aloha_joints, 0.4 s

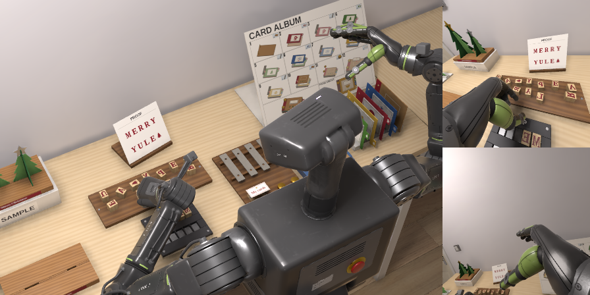R joints 16 52 47 128 97 -76 54, 360 -312 1271, 38 84 -39, 89 -22 40, 96, tips 15 -12 123, 21 106 124, 4 106 125, -13 107 122, -28 104 102. L joints 28 33 -46 121 7 -90 95, 476 131 872, 23 -33 -91, -82 -57 0, 17, tips 15 -24 124, 15 -70 126, 6 -43 74, -10 -40 66, -21 -39 59. Torso joints 430. Base. Camera -596 601 2373, 57 -35 -75, -50 -86 2
[0.488, 0.576, -0.811, 2.108, 0.130, -1.567, 1.657, 0.18, 0.015, -0.024, 0.124, 0.015, -0.070, 0.126, 0.006, -0.043, 0.074, -0.010, -0.040, 0.066, -0.021, -0.039, 0.059, 0.278, 0.912, 0.827, 2.235, 1.692, -1.330, 0.935, 1.00, 0.015, -0.012, 0.123, 0.021, 0.106, 0.124, 0.004, 0.106, 0.125, -0.013, 0.107, 0.122, -0.028, 0.104, 0.102, 0.430, 0.000, 0.000, 0.000]

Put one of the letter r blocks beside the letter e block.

[0.562, 0.361, -0.806, 1.903, -0.084, -1.849, 1.901, 0.18, 0.015, -0.024, 0.124, 0.015, -0.069, 0.126, 0.006, -0.043, 0.074, -0.010, -0.040, 0.066, -0.021, -0.039, 0.059, 0.279, 0.913, 0.827, 2.234, 1.692, -1.330, 0.936, 1.00, 0.015, -0.012, 0.123, 0.021, 0.106, 0.124, 0.004, 0.106, 0.125, -0.013, 0.107, 0.122, -0.028, 0.104, 0.102, 0.430, 0.000, 0.000, 0.000]
